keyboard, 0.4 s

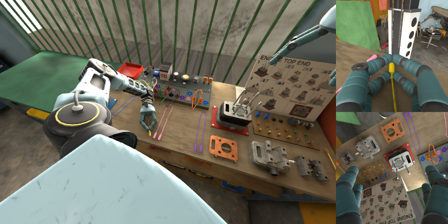R 354 172 272, 0 100 0, -74 0 68, 112, tips 19 -66 131, 19 66 131, -19 66 131, -19 -66 131. L -102 551 292, 13 26 -96, -99 -1 -14, 0, tips 19 7 130, 19 -6 130, -19 -9 131, -19 9 131. Base. Head 43 54. Camera 1398, 0 81 59, 100 0 0

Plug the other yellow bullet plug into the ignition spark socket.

L> z7 thumb 0 7 2 index 0 -9 3 middle 0 -9 3 ring 0 8 2
